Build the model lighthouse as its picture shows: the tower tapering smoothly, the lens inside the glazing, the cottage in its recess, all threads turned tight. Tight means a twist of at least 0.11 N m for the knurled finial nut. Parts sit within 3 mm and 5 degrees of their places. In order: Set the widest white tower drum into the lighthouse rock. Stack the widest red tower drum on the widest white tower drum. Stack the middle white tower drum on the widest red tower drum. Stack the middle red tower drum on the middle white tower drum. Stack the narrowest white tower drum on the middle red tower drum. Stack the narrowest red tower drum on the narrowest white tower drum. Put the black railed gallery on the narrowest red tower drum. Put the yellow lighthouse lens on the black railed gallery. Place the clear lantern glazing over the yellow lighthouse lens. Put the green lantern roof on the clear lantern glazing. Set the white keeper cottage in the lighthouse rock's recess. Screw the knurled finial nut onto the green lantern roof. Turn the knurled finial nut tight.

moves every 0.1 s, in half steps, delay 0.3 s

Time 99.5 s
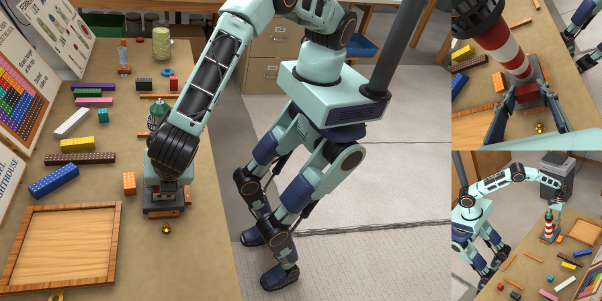C540 R477646390486585551598506517050e524537417

R499504501497500497500
hold
hold
R500500500
hold
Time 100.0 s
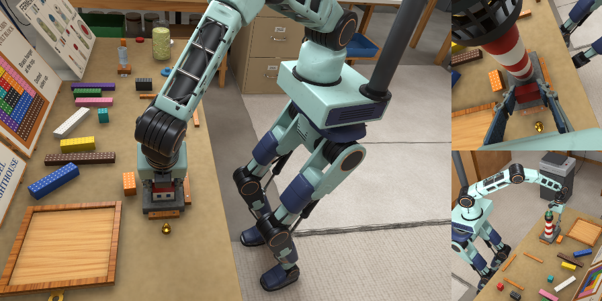C540 R476647390492589545599500517050e520535422

hold
hold
R500500500500500500515
hold
hold
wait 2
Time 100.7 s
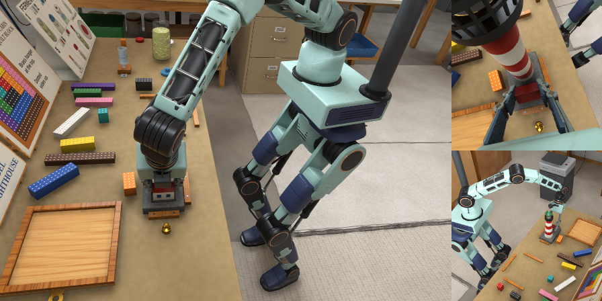C540 R476647390493589545599500517052e520535422

R500488494
R501474486
R504462478497500500500
R506456471494500500500
R508464461485500498500
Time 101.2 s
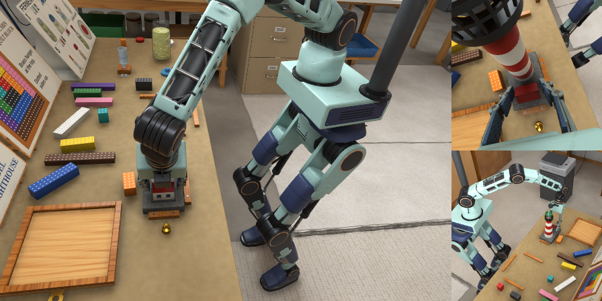C540 R476646390492589545599500517065e520535422

R509482450475500496473
R509500447468500494500
R510516448465500494500
R511532452465500494500
R510542457465500494500
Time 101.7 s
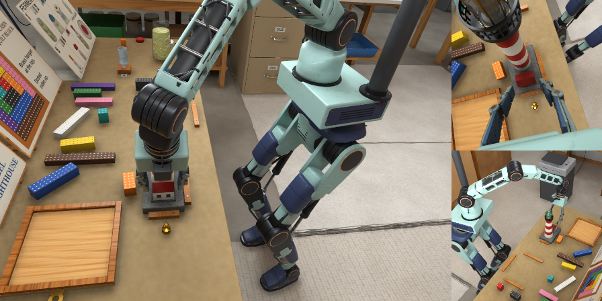C540 R478637380494594534599500517063e522530424

R508544466472500496500
R505538479482500498500
R503524489490500498500
hold
hold
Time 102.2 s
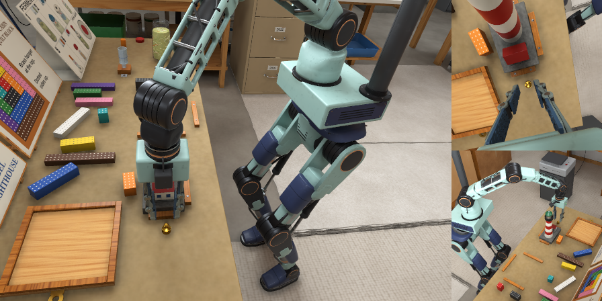C540 R481645368499600504599500517038e517528430

R500500500
R500502500
R500512500
R500526503
R500534503
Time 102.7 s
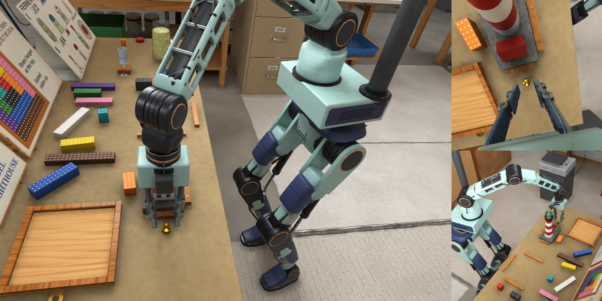C540 R482648367500600500599500517038e516529431

R500532503
R500520500
hold
hold
R501500501500500500462
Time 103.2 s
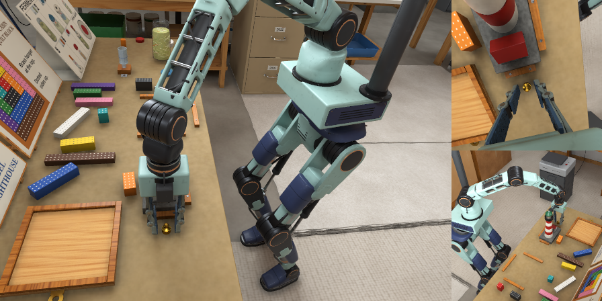C540 R482655367500600500599500517038e515533430

hold
hold
hold
hold
hold
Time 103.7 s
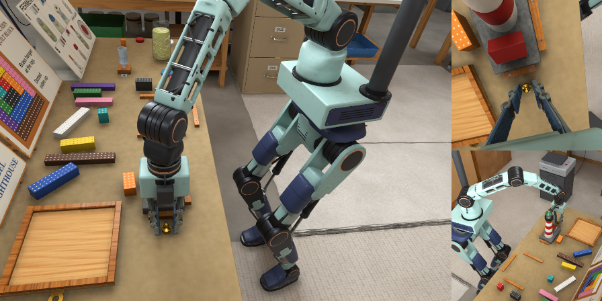C540 R482656367500600500599500517023e515533429

hold
hold
R499482501500496500500
R499464501500492500500
R501442504500486500500
R504424504500480500500
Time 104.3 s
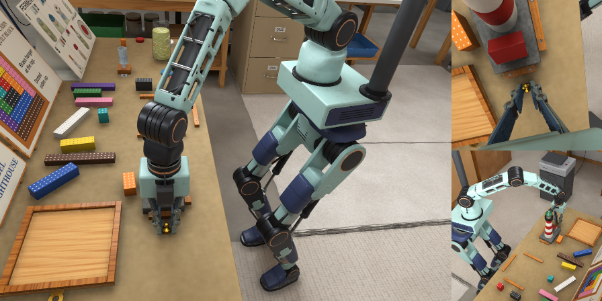C540 R482656367500600500599500517019e515533429

R504408507500472500500
R502398509500468500500
R502394511501468499500
R501394516501466499500
R497394521501466499500
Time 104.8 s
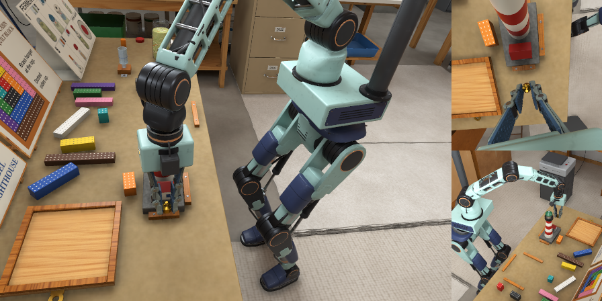C540 R482635369499600499593501536019e518523435

R494398529501468499500
R489404542501468499500
R485412556500468500500
R482424570500470500500
R481438581503472500500
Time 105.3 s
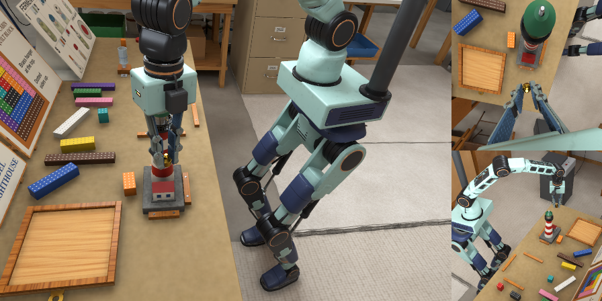C540 R481606375500600500577500563019e523510446

R479452585501474499500
R481466584501476499500
R485482567501482499500
R490494543503488500500
R496500520503494500500
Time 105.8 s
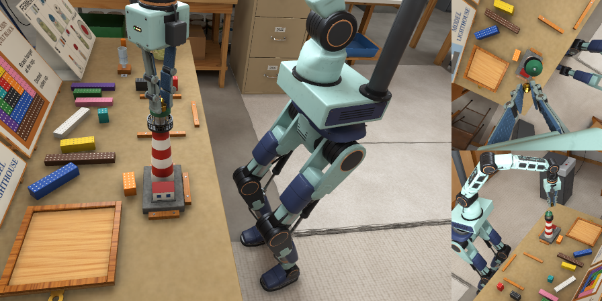C540 R476589395500600499557501582019e529500462

R498500504500498500500
R500500500
hold
hold
R499508501e494504505
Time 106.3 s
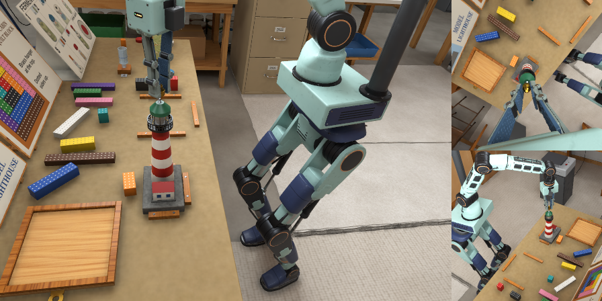C540 R474587403500600500550500586019e531497468

R498514504e491504505
R498516504
R500512500
R500510500
R500508500
R500506500
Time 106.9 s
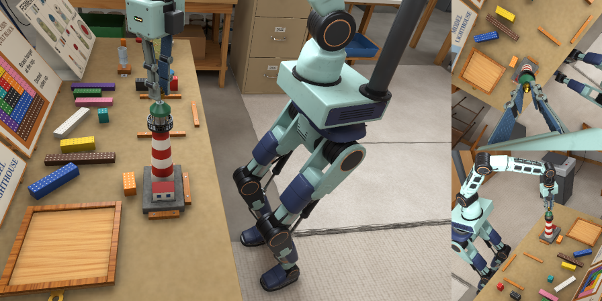C540 R474590404500600500551500586019e530497469

hold
hold
hold
hold
R501500499500506500500
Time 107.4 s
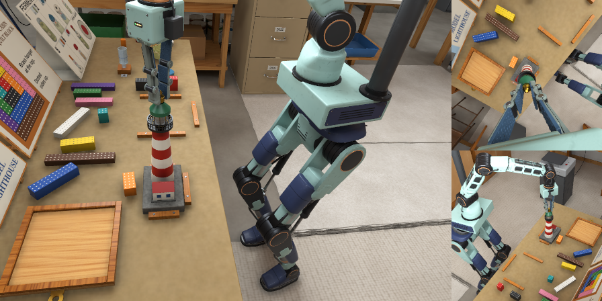C540 R474592404500600500551500586019e529498469

R501500499500540500500
R501502499500576500500
R501504499500590500500
R501504499499594499500
R501504499499594499500
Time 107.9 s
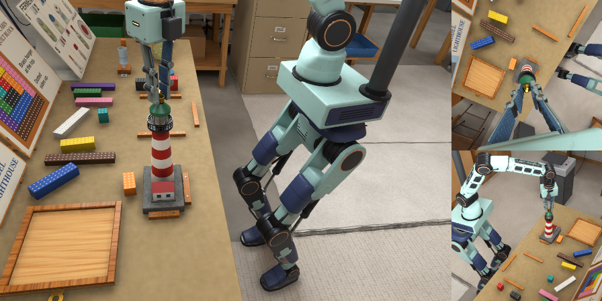C540 R474592404500600500567500574019e530498468

R501504499500594500500
R501504499500594500500
R501504499499594499500
R501504499499594499500
R501504499499594499500
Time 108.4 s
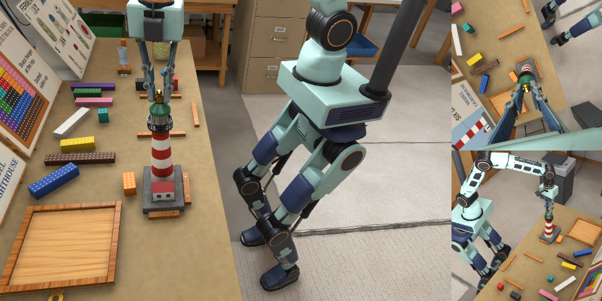C540 R474592404500600500600500494019e534496463

R501504499499596499500
R501504499499594499500
R501504499499594499500
R501504499499594499500
R500504500499594499500
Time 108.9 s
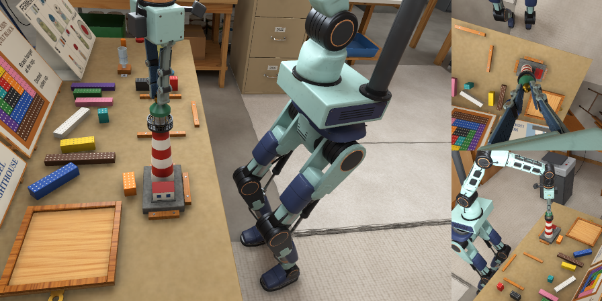C540 R474592404500600500557500418019e537495460

R500504500499594499500
R500504500499594499500
R500504500499594499500
R501504499500594500500
R501504499500594500500
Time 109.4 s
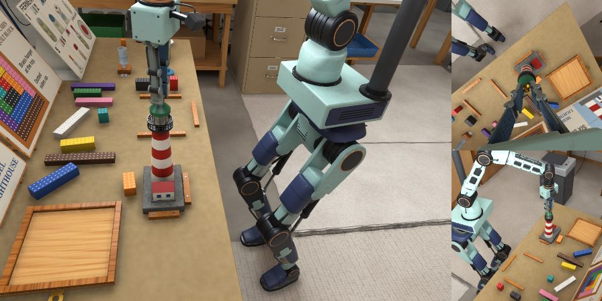C540 R474592404500600500472500404019e540495456

R500504500499594499500
R500504500499594499500
R501504499500594500500
R501504499500594500500
R501504499499594499500
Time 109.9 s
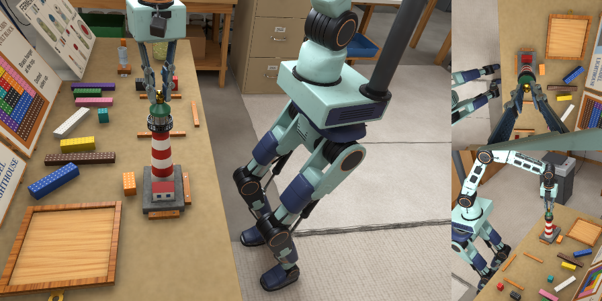C540 R474592404500600500407500463019e542495452

R501504499499594499500
R501504499500592500500
R501504499500576500500
R501504499499540499500
hold
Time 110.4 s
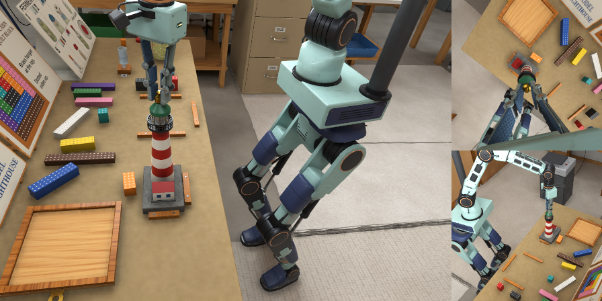C540 R474592404500600500413500549019e545495449

hold
R500500500500500500500
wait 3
R501502499500498500512
R501504499500488500500
R501504499501450499500
R500502500501412499500
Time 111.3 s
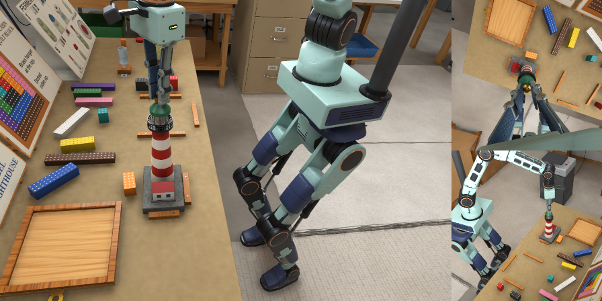C540 R474592404500600500429500570019e546495447

R499500501500396500500
R500498500499392501500
R501498501501392501500
R501500501501394501500
R500500500500392500500
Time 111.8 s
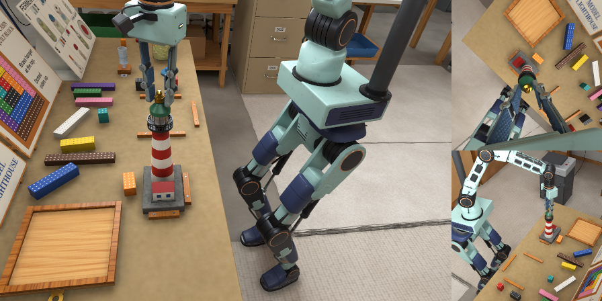C540 R474592404500600500402500521031e544495449

R499500501500392500500
R499500501500394500500
R500500500500392500500
R500500500501392501500
R500500500501394501500
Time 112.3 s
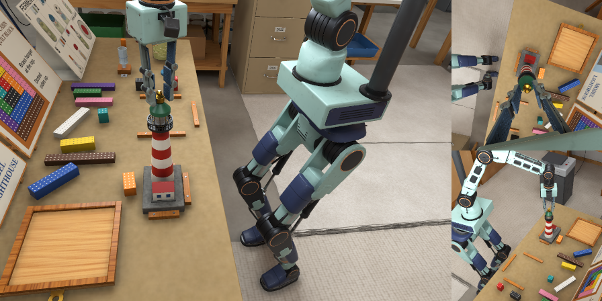C540 R474592404500600500432500427031e542494453

R500500500501392501500
R500500500501392499500
R500500500501392499500
R499500499500392500500
R500500500500394500500
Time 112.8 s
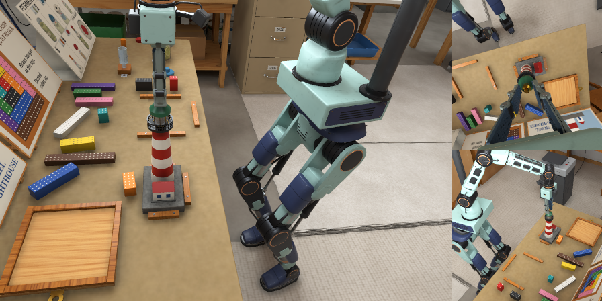C540 R474592404499600500537500407031e538495458

R500500500501394501500
R500500500501394501500
R500500500500392500500e482506522
R500500500500392500500
R499500501500392500500
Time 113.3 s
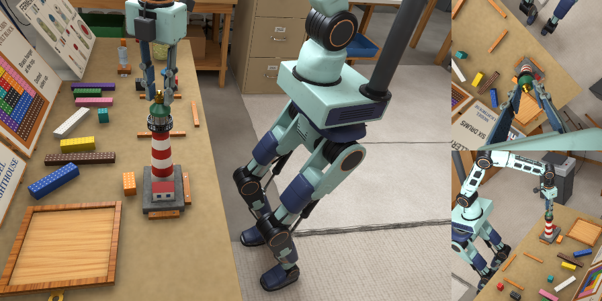C540 R474592404500600500597500474031e536495461

R500500500500392500500
R500500500501392501500
R500500500501392501500
R500500500500392500500
R500500500500394500500
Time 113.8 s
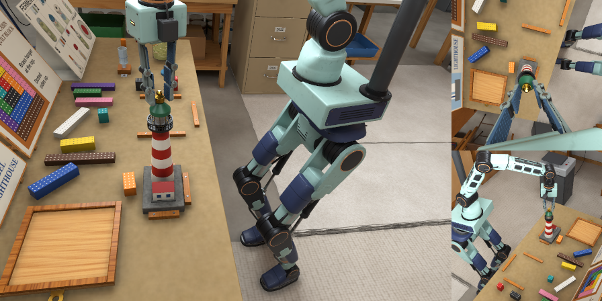C540 R474592404500600500572500570031e531497466

R500500500500392500500
R501500501500394500500
R499500501501400501469
R500500500500438500500
R501500499500484500500
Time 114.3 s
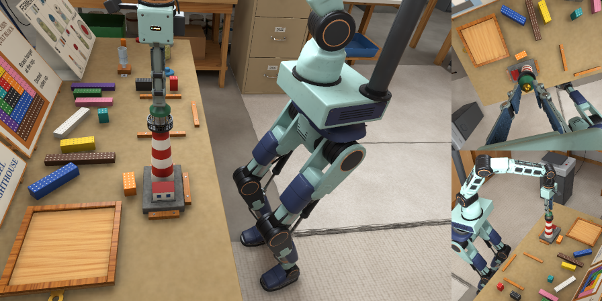C540 R474592404500600500477500597031e527499471

R500500500500540500500
R500500500500586500500
R500500500500606500500
R500500500499610499500
R500500500499610499500
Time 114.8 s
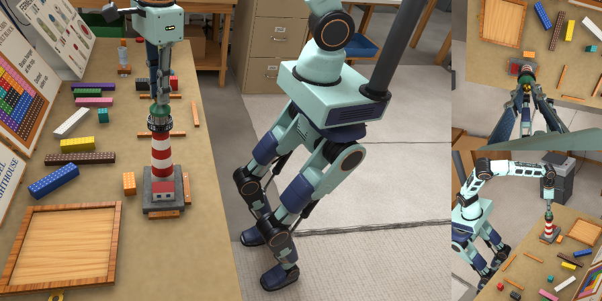C540 R474592404500600500445500584019e525500473

R500500500500608500500
R500500500500608500500
R500500500500608500500
R500500500500608500500
R500500500500608500500
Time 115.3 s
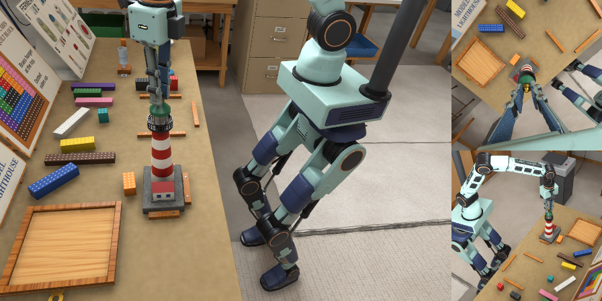C540 R474592404500600500543500590019e530497467

R500500500500608500500
R500500500500608500500
R501500501500608500500
R501500501499608499500
R503500500499608499500
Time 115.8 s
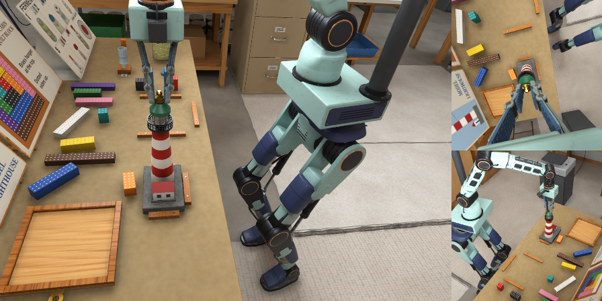C540 R474592404500600500600500510019e535496462

R503500500499608499500
R503500500499610499500
R503500500499608499500e506498492
R503500500499608499500
R501500499499608499500
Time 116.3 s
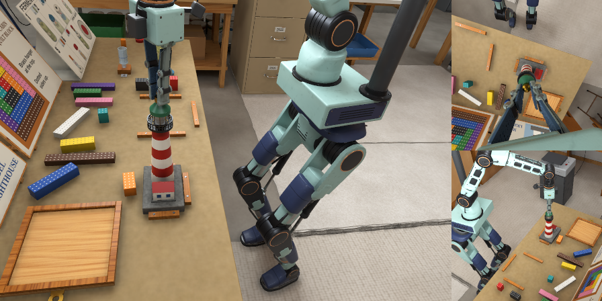C540 R474592404500600500559500419019e538495458

R501500499499608499500
R503500497499608499500
R503500497499608499500
R503500497499608499500
R503500497500608500500
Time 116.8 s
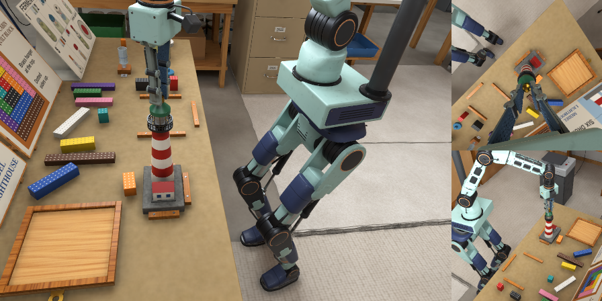C540 R474592404500600500460500408019e541495454

R503500497500608500500
R503500497497608500500
R503500497497608500500
R502500496500608500500
R502500496500600500500
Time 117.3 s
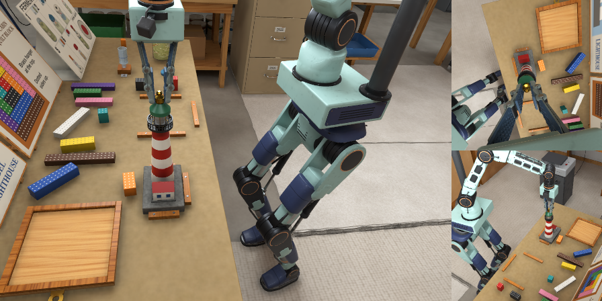C540 R474592404500600501401500488019e544495450

R500500497500560500500
R500500497500522500500
hold
hold
R500500497500496500512
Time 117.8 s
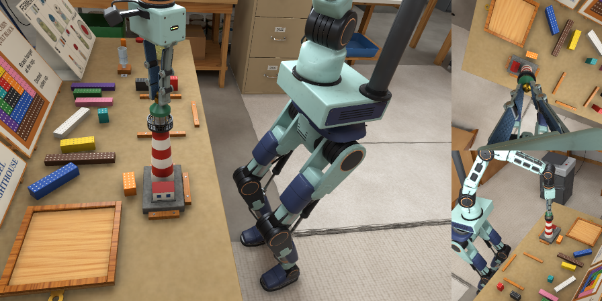C540 R474592404500600500427500569019e546495446

R500500497500488500500
R500500497500450500500
R500500500500412500500
R500500503500394500500
R500500503500392500500
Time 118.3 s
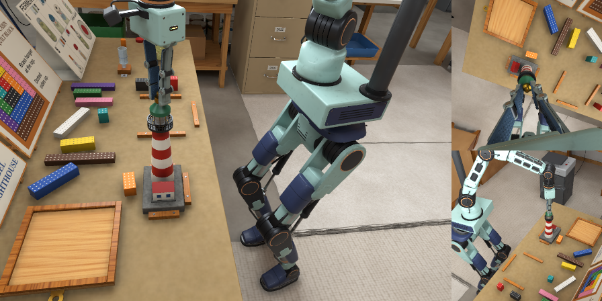C540 R474592404500600500426500568025e546495446

R500500500500392500500
R500500500501392501500
R500500500501392501500
R500500500500392500500
R500500500500394500500
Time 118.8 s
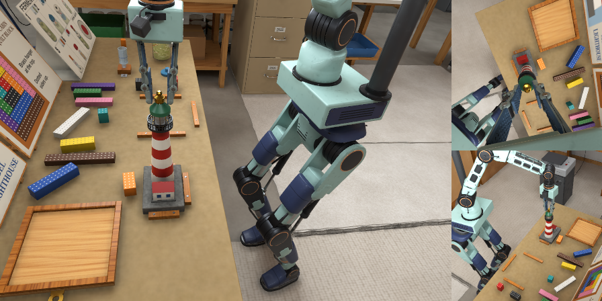C540 R474592404500600500402500480031e544495450

R500500500500392500500
R500500500500392500500
R500500500501392501500
R500500500501392501500
R500500500501392499500e482504519
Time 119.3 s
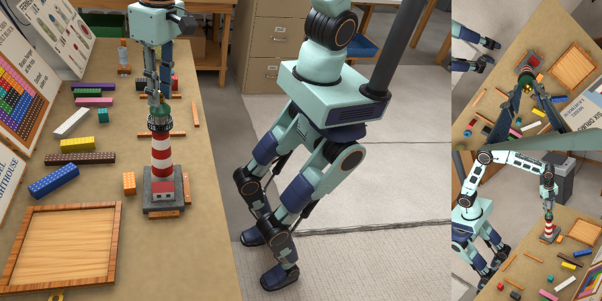C540 R474592404500600500466500406031e541494454

R499500501501394499500
R499500501500394500500
R501500499500392500500
R500500500501392501500
R500500500501392501500
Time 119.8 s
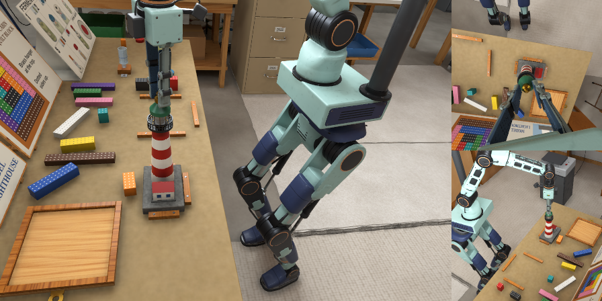C540 R474592404500600500564500423031e537495459

R500500500500394500500
R500500500500394500500
R499500501500392500500
R500500500500392500500
R500500500501392501500
